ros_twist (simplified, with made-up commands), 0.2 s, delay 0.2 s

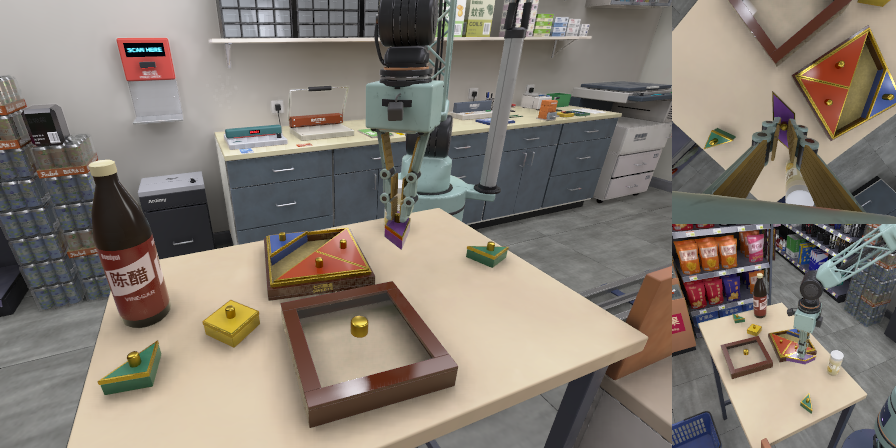R 618 43 125, 0 2 -100, -10 -100 -2, 14. Base. Camera 1292 192 425, -83 -35 -44, -39 92 -1

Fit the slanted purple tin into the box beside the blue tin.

twist: {linear: {x: 0.012, y: -0.124, z: -0.003}, angular: {x: -0.01, y: 0.05, z: -0.69}}
gripper: {position: 0.000}
cmd_vel: {linear: {x: 0.000, y: 0.000}, angular: {z: 0.00}}
